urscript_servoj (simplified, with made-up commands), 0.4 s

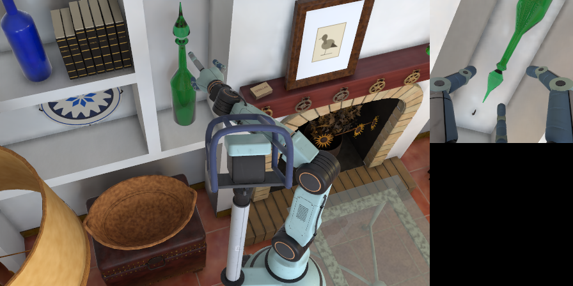R joints -50 -8 91 -67 34 -25, 479 322 897, 91 31 -28, -31 95 2, 97, tips 0 -57 146, 49 28 147, -49 28 147. Torso joints 201. Camera -606 351 2007, 56 -5 -83, -4 -100 3
servoj([-0.8649, -0.1433, 1.5865, -1.1733, 0.5989, -0.4346])
rq_move(80)
set_thumb([0.000, -0.057, 0.146])
set_index([0.049, 0.028, 0.147])
set_middle([-0.049, 0.028, 0.147])
set_torso([0.201])

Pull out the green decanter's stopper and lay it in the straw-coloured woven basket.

servoj([-0.8400, -0.0249, 1.5212, -1.5519, 0.4806, -0.1297])
rq_move(79)
set_index([0.049, 0.029, 0.147])
set_middle([-0.049, 0.029, 0.147])
